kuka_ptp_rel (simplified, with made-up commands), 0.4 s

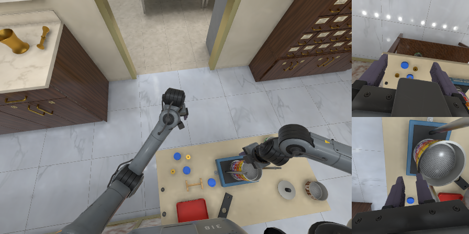R joints 37 84 -67 139 -74 -26 33, 231 -345 237, 0 0 -100, -95 -30 0, 27. L joints 23 -8 -40 91 21 -115 20, 462 -28 260, 0 0 -100, 0 -100 0, 94. Torso joints 544. Base. Camera 215 -6 912, 36 -4 -93, -11 -99 0

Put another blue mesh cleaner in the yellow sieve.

R: PTP_REL {A1 14.10, A2 -19.72, A3 -16.11, A4 -4.68, A5 -6.48, A6 -5.16, A7 17.14}
R: GRIP(65.8)
L: PTP_REL {A1 -0.07, A2 -0.02, A3 -0.03, A4 -0.06, A5 0.03, A6 0.10, A7 0.00}
